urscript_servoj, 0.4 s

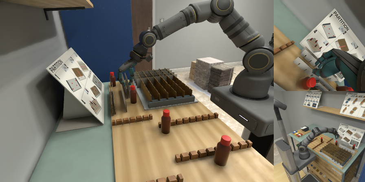R joints 47 38 41 86 -28 30 3, 598 -132 128, -1 0 -100, 100 -5 -1, 12, tips 13 27 105, 18 51 105, 3 51 105. Torso joints 583. Base. Camera 662 514 402, -15 -89 -44, -98 19 -5
servoj([0.8235, 0.6565, 0.7138, 1.5036, -0.4898, 0.5181, 0.0517])
rq_move(217)
set_thumb([0.013, 0.027, 0.105])
set_index([0.018, 0.051, 0.105])
set_middle([0.003, 0.051, 0.105])
set_torso([0.583])
set_base([0.000, 0.000, 0.0000])

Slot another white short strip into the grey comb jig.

servoj([0.7977, 0.8020, 0.7551, 1.4259, -0.5077, 0.5061, -0.1033])
set_thumb([0.013, 0.026, 0.104])
